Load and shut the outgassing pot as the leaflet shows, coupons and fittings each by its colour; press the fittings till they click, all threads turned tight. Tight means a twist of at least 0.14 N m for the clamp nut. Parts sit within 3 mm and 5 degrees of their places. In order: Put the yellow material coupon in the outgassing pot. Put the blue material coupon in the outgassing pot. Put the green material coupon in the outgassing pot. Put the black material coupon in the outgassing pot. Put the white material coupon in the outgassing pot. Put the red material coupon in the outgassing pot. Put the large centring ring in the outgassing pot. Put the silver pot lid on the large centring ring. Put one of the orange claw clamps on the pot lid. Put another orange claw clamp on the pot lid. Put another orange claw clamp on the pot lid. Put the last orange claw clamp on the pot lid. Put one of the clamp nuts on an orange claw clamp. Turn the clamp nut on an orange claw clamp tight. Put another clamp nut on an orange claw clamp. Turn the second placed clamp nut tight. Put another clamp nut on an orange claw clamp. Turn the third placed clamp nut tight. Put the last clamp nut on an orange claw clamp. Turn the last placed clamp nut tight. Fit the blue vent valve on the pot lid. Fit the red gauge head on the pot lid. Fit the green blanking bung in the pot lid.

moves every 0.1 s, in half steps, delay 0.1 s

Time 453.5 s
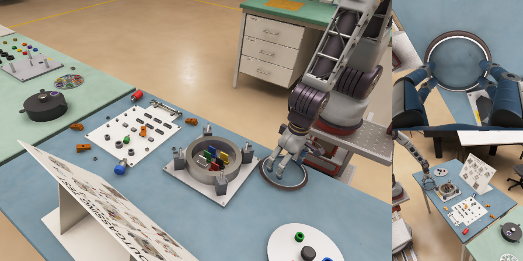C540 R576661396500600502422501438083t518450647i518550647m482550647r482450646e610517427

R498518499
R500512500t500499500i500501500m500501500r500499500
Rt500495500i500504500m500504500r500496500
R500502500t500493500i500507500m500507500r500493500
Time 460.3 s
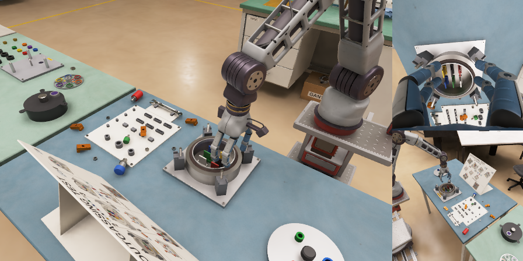C540 R531638383499600502435501424062t518462647i518539647m482540647r482459647e596523426

R571504395498516499500t500508500i500488500m500488500r500512500
R572506393498516499500t500510500i500494500m500494500r500511500
R572506393500514500500t500506500i500495500m500494500r500506500
R573506395500514500500t500506500i500496500r500504500
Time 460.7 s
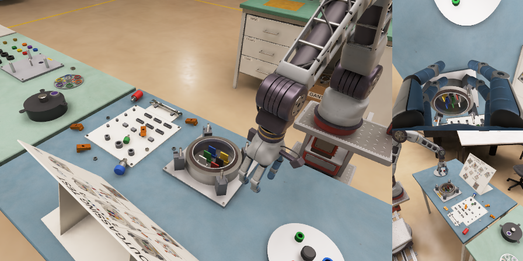C540 R546638360499600502427501432041t518470647i518527647m482527647r482473647e602524416

R573506395498514499500t500503499i500496499m500495499r500504499
R571510397498514499500t500507498i500491497m500491497r500510497
R565526403498512499500t500501500i500499500m500498500r500501500
R556546417499508497500t500500501m500502501r500498501
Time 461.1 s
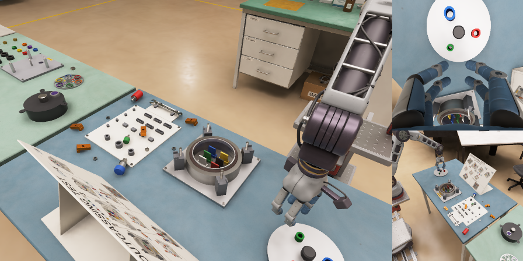C540 R562640338499600502420501440029t518477646i518522646m482521646r482479646e607528404

R535556448499506497500t500499501m500504501
R516554476
R504534493r500499500
hold
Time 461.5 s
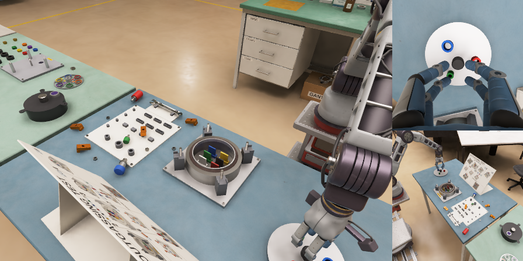C540 R571651325500600502417501444029t518477647i518522646m482523647r482478647e607536393

hold
hold
R501514498
R501526496
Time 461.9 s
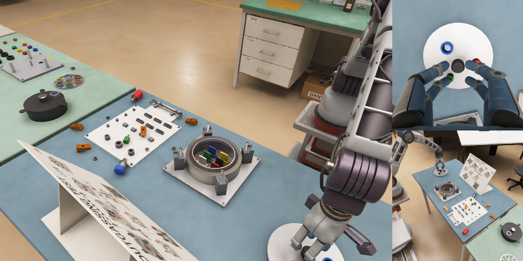C540 R571652325500600502417501444029t518477647i518522646m482523646r482477647e607536393

R503530499
R502526501
R500522500
R500516500
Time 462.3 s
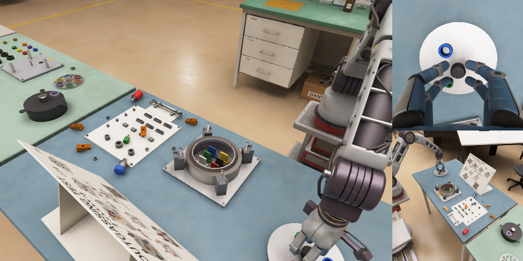C540 R571658325500600502417501444029t518477647i518522646m482523646r482477647e606539391

hold
R500502500
Rt500502500i500499500m500499500r500502500
Rt500505500i500495500m500495500r500506500
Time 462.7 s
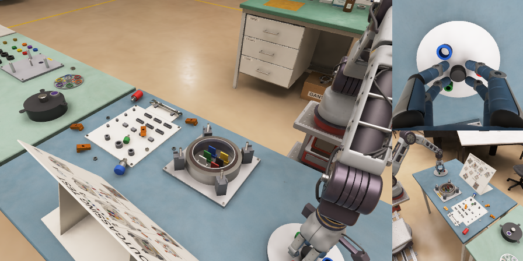C540 R571660325500600502417501444029t518477647i518522646m482523646r482477647e606539390

Rt500505500
Rt500505500i500495500m500495500r500506500
Rt500505500i500495500m500495500r500506500
Rt500505500i500495500m500495500r500506500
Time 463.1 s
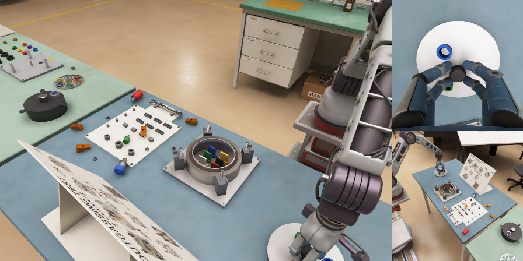C540 R571660325500600502417501444018t518483647i518517647m482518646r482484647e606539390

Rt500505500i500495500m500495500r500506500
Rt500503500i500499500m500495500r500506500
Rt500500499i500501500m500495500r500501500
Rt500505498i500493497m500495498r500506497
Rt500511495i500484493m500487494r500515493
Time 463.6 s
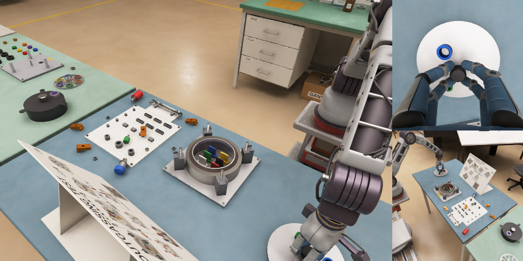C540 R571660325500600502417501444012t518487647i518515647m482513647r482489648e606539390

Rt500514495i500480492m500484492r500518491
Rt500512495i500482493
hold
hold
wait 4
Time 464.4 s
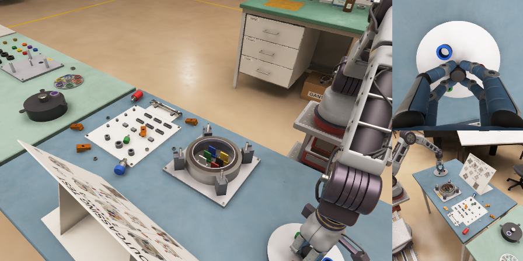C540 R571660325500600501417501444005t519491646i518512646m482510646r482491646e606540390

R500472500
R499444502
R494412504499496502500t499511495i500481491m500484492r500518491
R489392513500494500500t499513494i500479489m500481490r500520489
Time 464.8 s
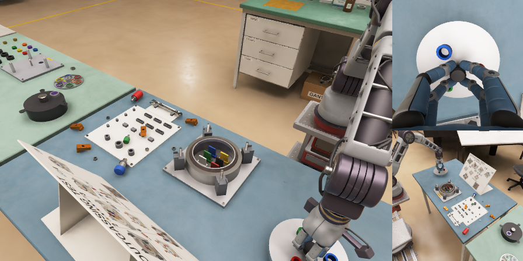C540 R571653325500600502418501443005t519491646i518512646m482510646r482491646e607537392

R473394540500494500500t499514493i501476488m501479489r500523488
R454414565500492500500
R441442586500490500500i501477488r501522488
R436460595500488500500i501477488m501480490r501522488
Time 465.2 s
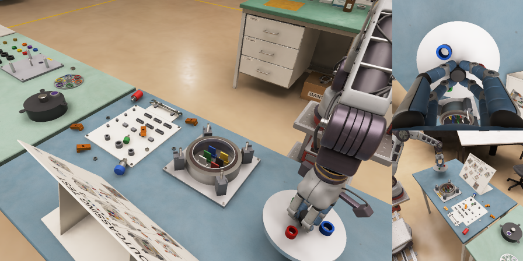C540 R564634335500600501421501439004t519491646i518511646m482509645r482492646e609528403

R432478600500488500500
R430486600502488501500
R430490600502486501500
R432490600500486500500
